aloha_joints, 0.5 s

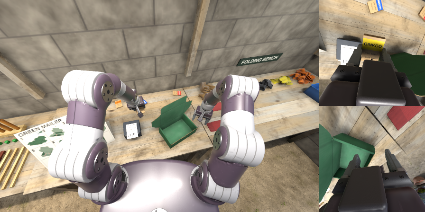R joints 14 26 33 92 0 29 10, 439 -282 960, 1 0 -100, -40 -92 0, 76. L joints -7 11 31 104 -1 11 23, 487 134 1045, 39 -5 -92, 24 -96 15, 55. Torso joints 782. Base. Head 0 51. Camera 18 -1 1652, 62 0 -78, 0 -100 0
[-0.128, 0.193, 0.534, 1.821, -0.012, 0.193, 0.409, 0.58, 0.240, 0.447, 0.574, 1.603, -0.003, 0.507, 0.173, 0.81, 0.782, 0.000, 0.000, 0.000, 0.001, 0.899]

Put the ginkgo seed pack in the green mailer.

[-0.333, -0.112, 0.493, 2.021, 0.028, 0.136, 0.609, 0.55, 0.240, 0.448, 0.574, 1.602, -0.002, 0.506, 0.173, 0.81, 0.782, 0.000, 0.000, 0.000, -0.001, 0.899]
